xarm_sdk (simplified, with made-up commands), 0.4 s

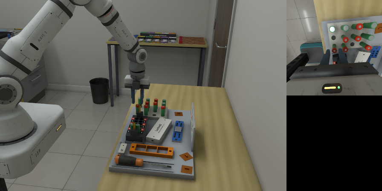R 428 400 906, 0 -1 -100, 100 1 0, 28. Base. Camera 613 -664 1440, -13 90 -42, 99 15 0
arm.set_servo_cartesian([427.8, 400.4, 906.1, 179.9, 0.5, 90.4])
arm.set_gripper_position(215)
base.move(0.0, 0.0, 0.0)

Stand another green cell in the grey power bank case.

arm.set_servo_cartesian([428.4, 399.3, 899.1, 179.8, 0.4, 90.5])
base.move(0.1, 0.0, 0.0)
